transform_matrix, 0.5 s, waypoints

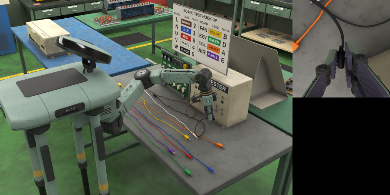R 746 -179 959, 16 -12 -98, 56 83 -1, 12. Base. Camera -327 -1225 1900, 47 74 -49, 84 -54 -2
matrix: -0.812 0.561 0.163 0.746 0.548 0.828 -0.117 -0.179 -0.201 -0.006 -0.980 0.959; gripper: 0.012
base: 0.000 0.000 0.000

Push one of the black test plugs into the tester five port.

matrix: -0.977 0.095 0.190 0.796 0.093 0.995 -0.019 -0.112 -0.191 -0.001 -0.982 0.945; gripper: 0.000
